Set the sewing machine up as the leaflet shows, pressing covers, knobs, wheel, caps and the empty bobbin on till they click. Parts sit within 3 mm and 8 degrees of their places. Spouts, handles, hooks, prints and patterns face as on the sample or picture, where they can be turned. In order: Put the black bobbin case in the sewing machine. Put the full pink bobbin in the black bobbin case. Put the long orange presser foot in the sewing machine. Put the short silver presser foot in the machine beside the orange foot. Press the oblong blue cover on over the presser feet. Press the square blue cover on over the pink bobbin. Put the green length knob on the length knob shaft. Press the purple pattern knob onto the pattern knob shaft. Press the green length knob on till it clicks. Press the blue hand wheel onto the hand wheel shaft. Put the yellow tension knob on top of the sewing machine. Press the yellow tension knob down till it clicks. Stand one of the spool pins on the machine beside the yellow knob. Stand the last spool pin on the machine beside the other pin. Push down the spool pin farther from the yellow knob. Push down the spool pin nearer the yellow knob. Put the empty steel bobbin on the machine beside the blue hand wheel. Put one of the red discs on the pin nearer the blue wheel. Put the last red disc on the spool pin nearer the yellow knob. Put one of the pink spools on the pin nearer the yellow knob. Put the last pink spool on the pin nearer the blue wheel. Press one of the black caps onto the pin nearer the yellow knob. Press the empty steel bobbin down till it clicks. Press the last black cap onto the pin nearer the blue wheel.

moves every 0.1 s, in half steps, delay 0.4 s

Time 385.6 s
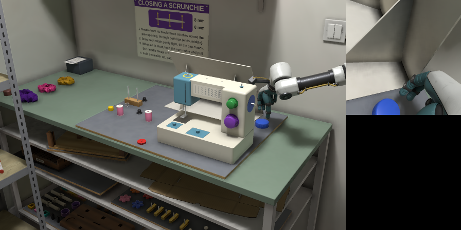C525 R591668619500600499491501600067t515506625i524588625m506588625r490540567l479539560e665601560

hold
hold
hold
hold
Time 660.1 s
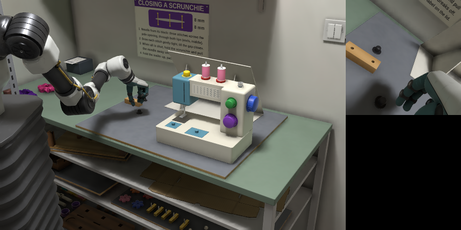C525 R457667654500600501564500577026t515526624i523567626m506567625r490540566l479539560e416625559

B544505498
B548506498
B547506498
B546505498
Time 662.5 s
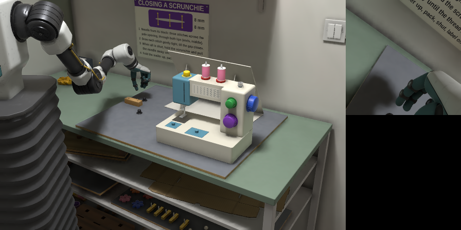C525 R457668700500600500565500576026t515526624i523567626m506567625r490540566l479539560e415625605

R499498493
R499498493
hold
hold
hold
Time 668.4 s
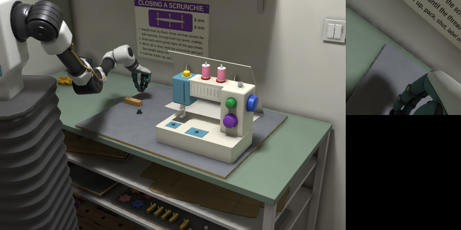C525 R458668699501600500565499576008t515534625i524557626m506558625r490542559l478541553e416625605

R498496499i499494498
hold
hold
R505480494
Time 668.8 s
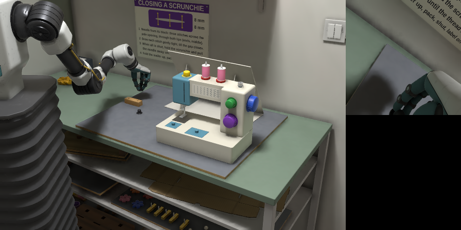C525 R457668699501600500565500576008t515534625i524557626m506558625r490542558l478541553e415625605

R512462488501502498500
R525438481503502495500
R528422473503502493500
R533408467503502493500
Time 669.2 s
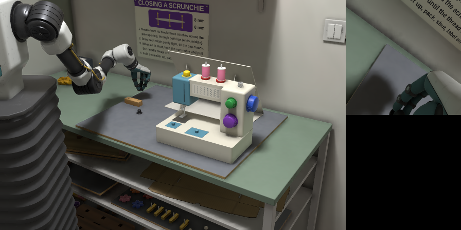C525 R457668699501600500565500576008t515534625i524557626m506557625r490543558l478541552e415625605

R531404462502502492500
R530402459502502492500
R528400458502500492500
R529406461501500494500
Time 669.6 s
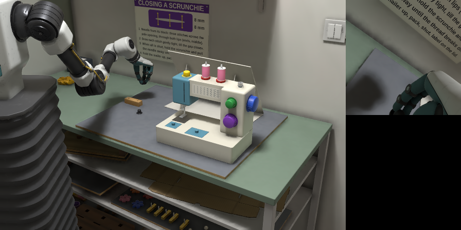C525 R462656696504600502566496575008t515534625i524557626m506557625r490543558l478541552e419626603

R530412465498498495500
R526430477
R521448488498496499500
R512470497
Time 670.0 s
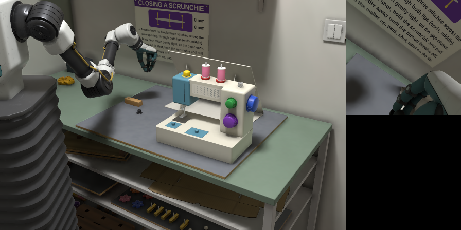C525 R469639688509600503566492574008t515534625i524557626m506557625r490543558l478541552e425626599

hold
hold
hold
Rt500508498i498494498m500498500r500500499l501501500
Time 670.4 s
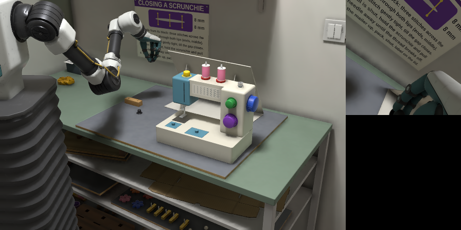C525 R474627685511599502565491576008t515534625i524557626m506557625r490543558l478541552e433622599

hold
B497501496
B489505484
B476510466
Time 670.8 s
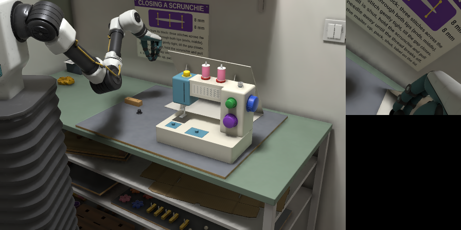C525 R474626685511599502565492576008t515534625i524557626m506557625r490543558l478541552e434621599

B464516449
B458519439
B456520436
Rt503508497m500496498 B461517443
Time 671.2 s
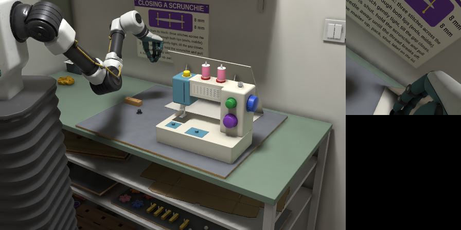C525 R477627680510599501567492574008t514534625i524556626m506558626r490543557l479542552e434621597

B469513455
B482507473
hold
hold
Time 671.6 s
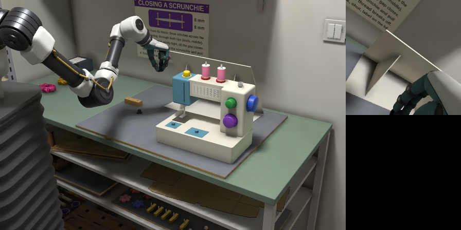C525 R484625639511599500578491562008t514534625i524556626m506558626r490543557l479542552e430622568

hold
hold
hold
hold
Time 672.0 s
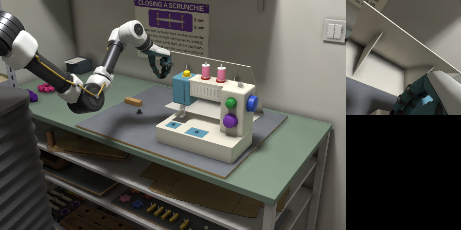C525 R487626625511599499582491556008t515534624i524556626m506558625r490543557l479542552e425621554

hold
hold
hold
hold
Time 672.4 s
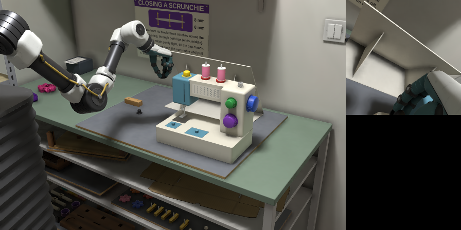C525 R487626626511599499582492556008t515534624i524556626m506558625r490543557l479542552e426622554

Rt501508498m500498499
hold
hold
hold
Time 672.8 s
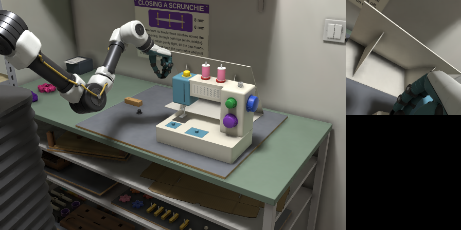C525 R487626626511599499582492556008t515534624i524556626m506558625r490543557l479542552e426621554

hold
hold
hold
hold
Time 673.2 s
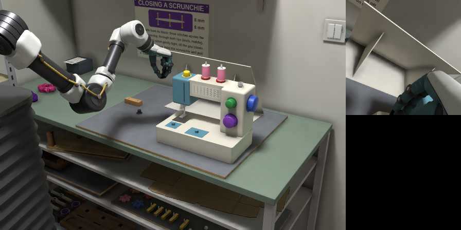C525 R487626626511599499582492556008t515534624i524556626m506558625r490543557l479542552e426621554

hold
R506476492
R518456484497498501500
R544432476495496502500
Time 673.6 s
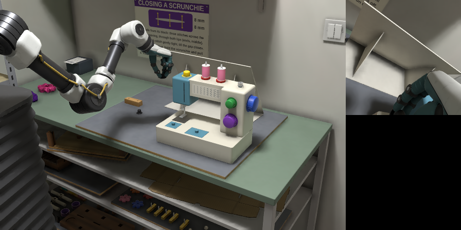C525 R487626626511599499582492556008t515534624i524556626m506558625r490543557l479542552e426621554

R566422471492494503500
R586418467493494506500
R597424463495494506500
R601432459498494508500
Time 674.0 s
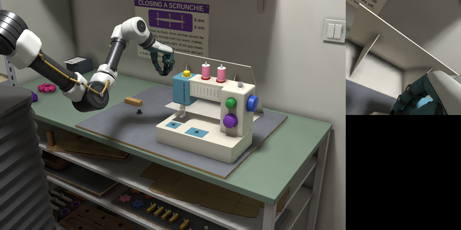C525 R489622624510599498582492557008t515534624i524556626m506558625r490543557l479542552e428620554

R601436454501494507500
R595440447506494507500
R591446443508496506500
R570458449508496506500
